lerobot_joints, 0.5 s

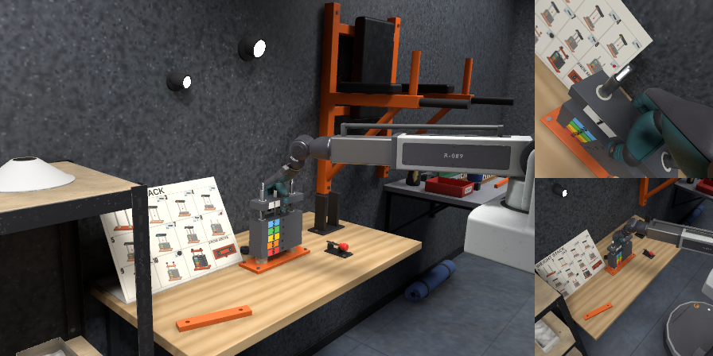R joints -26 87 155 -10 -56 11, 709 308 181, -6 -9 -99, 95 29 -8, 33, tips 18 16 122, 21 70 123, 4 58 122, -12 62 120, -28 93 103. Torso joints 700. Base. Camera -374 1196 586, 77 -60 -21, -61 -79 2
{"j1.pos": -26.0, "j2.pos": 87.4, "j3.pos": 155.0, "j4.pos": -9.5, "j5.pos": -56.3, "j6.pos": 11.0, "grip.pos": 35, "thumb_x.pos": 17.7, "thumb_y.pos": 16.2, "thumb_z.pos": 121.6, "index_x.pos": 21.1, "index_y.pos": 69.6, "index_z.pos": 122.6, "middle_x.pos": 4.1, "middle_y.pos": 58.4, "middle_z.pos": 122.1, "ring_x.pos": -12.0, "ring_y.pos": 62.1, "ring_z.pos": 119.5, "little_x.pos": -28.3, "little_y.pos": 92.6, "little_z.pos": 102.9, "t1.pos": 699.7, "forward.pos": 0.0, "left.pos": 0.0, "turn_left.pos": 0.0}

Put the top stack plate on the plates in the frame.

{"j1.pos": -25.9, "j2.pos": 88.2, "j3.pos": 155.7, "j4.pos": -9.1, "j5.pos": -57.7, "j6.pos": 10.7, "grip.pos": 19, "thumb_x.pos": 18.1, "thumb_y.pos": 43.5, "thumb_z.pos": 114.8, "index_x.pos": 20.5, "index_y.pos": 52.5, "index_z.pos": 118.7, "middle_x.pos": 4.6, "middle_y.pos": 50.3, "middle_z.pos": 118.8, "ring_x.pos": -11.8, "ring_y.pos": 57.5, "ring_z.pos": 118.4, "little_x.pos": -28.2, "little_y.pos": 92.6, "little_z.pos": 102.9, "t1.pos": 700.0, "forward.pos": 0.0, "left.pos": -0.2, "turn_left.pos": 0.0}
